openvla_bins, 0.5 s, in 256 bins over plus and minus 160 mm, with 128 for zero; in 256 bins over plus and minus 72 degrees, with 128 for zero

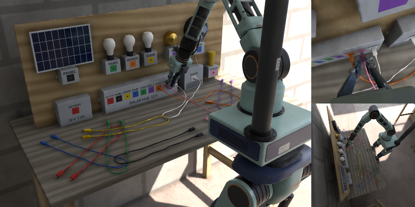R 74 -98 1613, -26 61 75, 84 -25 49, 15. Base. Camera 684, -3 -90 -43

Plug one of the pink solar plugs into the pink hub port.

119 121 141 128 128 128 0 128 128 128
